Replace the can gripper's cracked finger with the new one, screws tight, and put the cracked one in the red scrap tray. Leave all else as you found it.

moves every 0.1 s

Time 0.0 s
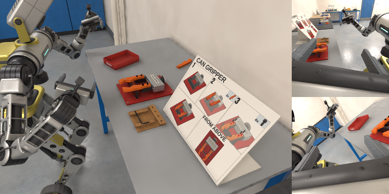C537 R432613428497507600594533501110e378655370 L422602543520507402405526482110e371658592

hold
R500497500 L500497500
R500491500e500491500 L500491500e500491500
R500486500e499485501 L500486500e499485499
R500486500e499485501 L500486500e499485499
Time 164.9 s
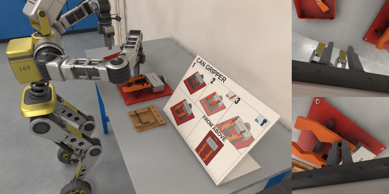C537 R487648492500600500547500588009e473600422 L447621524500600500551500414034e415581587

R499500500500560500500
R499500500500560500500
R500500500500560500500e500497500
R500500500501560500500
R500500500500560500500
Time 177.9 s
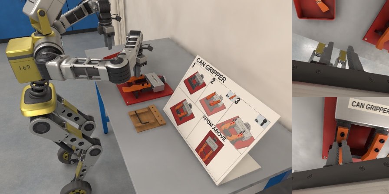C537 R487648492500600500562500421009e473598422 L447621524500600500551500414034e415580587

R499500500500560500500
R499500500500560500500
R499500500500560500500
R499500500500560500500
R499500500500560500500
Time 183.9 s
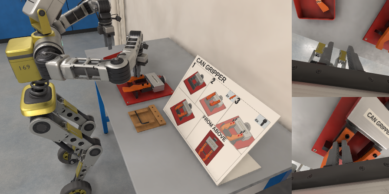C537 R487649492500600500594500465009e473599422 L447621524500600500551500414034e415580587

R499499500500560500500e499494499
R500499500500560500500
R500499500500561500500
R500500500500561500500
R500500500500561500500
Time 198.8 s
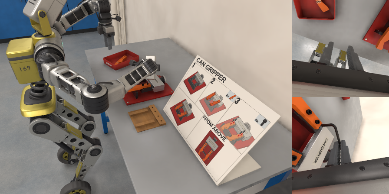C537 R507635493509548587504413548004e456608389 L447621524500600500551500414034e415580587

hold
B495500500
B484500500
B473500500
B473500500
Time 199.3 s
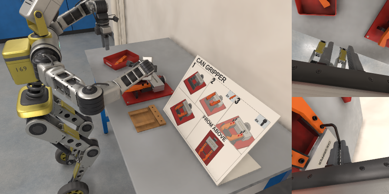C537 R502635490509548587504413548004e451608387 L442621522500600500551500414034e410581585

B484500500
hold
hold
hold
hold
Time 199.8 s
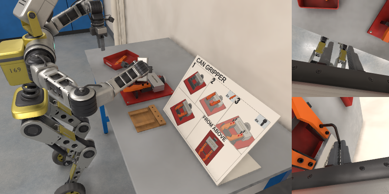C537 R498635489509548587504413548004e447608385 L438621520500600500551500414034e406580583

hold
R501504503
R502507506
R502508507
R502506505
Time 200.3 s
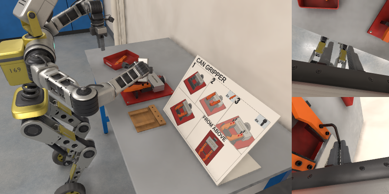C537 R498638491509548587504413548004e448608387 L438621520500600500551500414034e406580584

R501503503
hold
hold
hold
R501501501
R502502502
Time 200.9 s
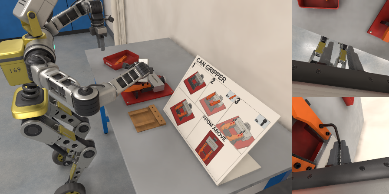C537 R499639492509548587504413548004e449609388 L438621520500600500551500414034e406580583

R502503503
R502503502
R501502502
R501502501
hold
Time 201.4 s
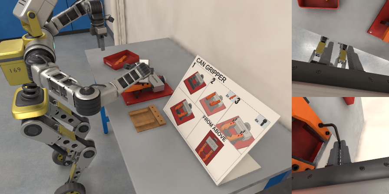C537 R500640493509548587504412548004e450609389 L438621520500600500551500414034e406580583

R500502500500502500500
R500502498499506500500
R500502496499508499500
R501502496500509499500
R500502496500509500500
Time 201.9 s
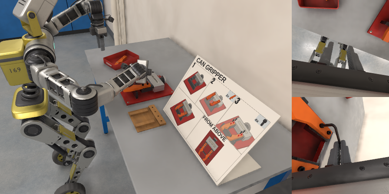C537 R499641492519549585510413548004e448608386 L438621520500600500551500414034e406580583

R500501497500506500500
hold
hold
R500500496500507500500
R499501492500514500500
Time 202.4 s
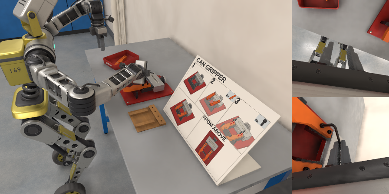C537 R499641490528549583515413546004e446606384 L438621520500600500551500414034e406580583

R498500491500516500500
R498501492499515500500
R497501492499516501500
R496501491500518501500
R495501490500519501500
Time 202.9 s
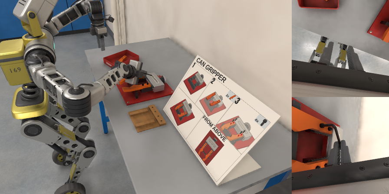C537 R498641487550548572526413541004e443605381 L438621521500600500551500414034e406580584

R494501490500519501500
R493501490500520501500
R492500490500520502500
R491500491500520502500
R490500491500520501500
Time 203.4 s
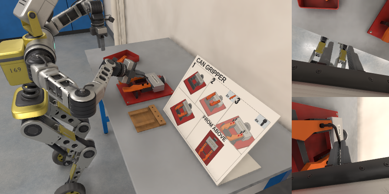C537 R495641483574548547539412528004e446609384 L438621521500600500551500414034e406580584

R489500492501520501500
R488500493501520502500
R488500494500518502500e517502522
R491500495500511501500e510500514
R493500497e504497504
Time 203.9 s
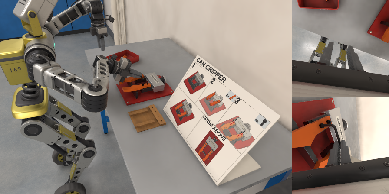C537 R493641481584547526544412516004e454611395 L438621521500600500551500414034e406580584

Re501498500
hold
R496500498500499502500
R500500500500495502500
R503499502499492501500
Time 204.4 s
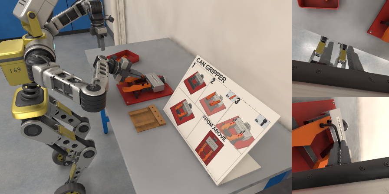C537 R493641481582548530545412519004e453610394 L438621520500600500551500414034e406581583

R503497502499493500500
R502495501
R501494500
R500493499500501501500
R500489498501501501500
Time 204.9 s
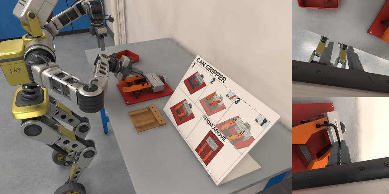C537 R494638482581549533544413521004e452609391 L438621520500600500551500414034e406581583

R500485494506504504500
R500483483519513513500
R499486473530521521500
R499493468535526524500
R499501466535528524500
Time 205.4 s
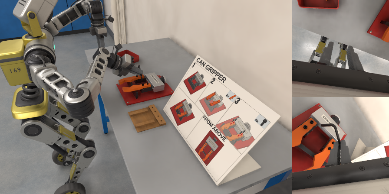C537 R493631470575558532566433466004e445607382 L438621520500600500551500414034e406581583

R499505464534529523500
R498507462533531523500
R498507461532532523500
R499507462531533523500
R499507462530534523500
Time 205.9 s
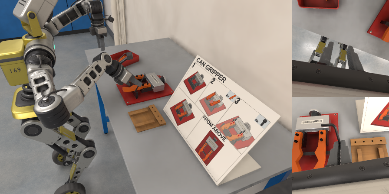C537 R493635449565570529542499409004e428605370 L438621520500600500551500414034e406581583

R499507462529535523500
R499508462527536522500
R499510465526537522500
R498515469525539521500
R498521473524540521500
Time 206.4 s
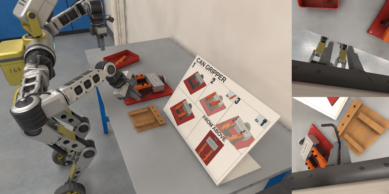C537 R492641431554581525467548419004e415602364 L438621520500600500551500414034e406581583

R499528478523540521500e494501497
R499533483520538519500e498503498
R499532488515532515500
R498529493510523511500
R499525497505512506500
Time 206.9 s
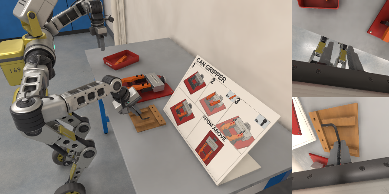C537 R491656424544587523420549465004e414602364 L438621520500600500551500414034e406580583

R500518499
R500512500
R500506500
R500503500
R499502500500500500500
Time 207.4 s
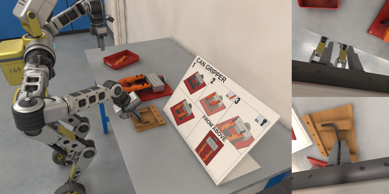C537 R491661424543587523419549468004e414602364 L438621520500600500551500414034e406581583

hold
hold
R500502500499500500514
R500502500499500500510
hold
R500501500
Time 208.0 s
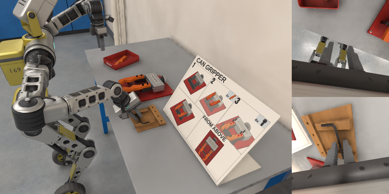C537 R491661424544587522419549469014e414602364 L438621520500600500551500414034e406581583

R499500499
R498497499
R496491498
R495481497
R494478497
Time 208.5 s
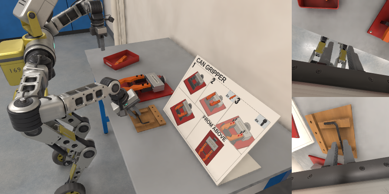C537 R489656423544587522419549468014e412602363 L438621520500600500551500414034e406581583

R496486498
hold
hold
hold
hold
R500489500501500500540 L500500500500500500540
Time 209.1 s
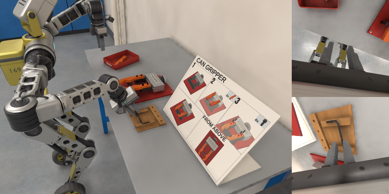C537 R489654423544587522419549468014e410601363 L438621520500600500551500414034e406581583

R500477500500500500540 L500500500500500500540
R500469500500500500540 L500500500500500500540
R500467501500499500540 L500500500500500500536
R501470500500500500540
R501476500500500500526
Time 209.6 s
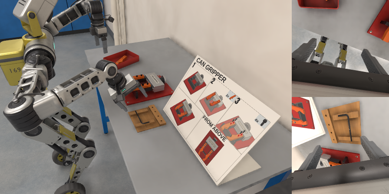C537 R489638423544587523419549468097e411601363 L438621520500600500551500414110e406581583

R500487500
R500495500
hold
hold
hold
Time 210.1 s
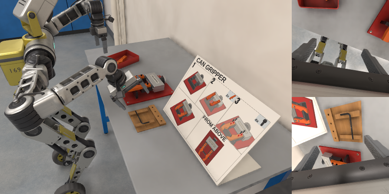C537 R489635423544587523419549468110e412601363 L438621520500600500551500414110e406581583

hold
hold
hold
hold
hold
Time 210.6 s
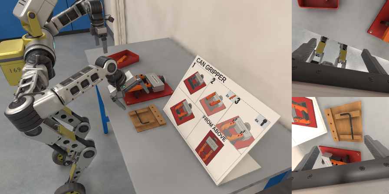C537 R489635423544587523419549468110e412601363 L438621520500600500551500414110e406581583

done
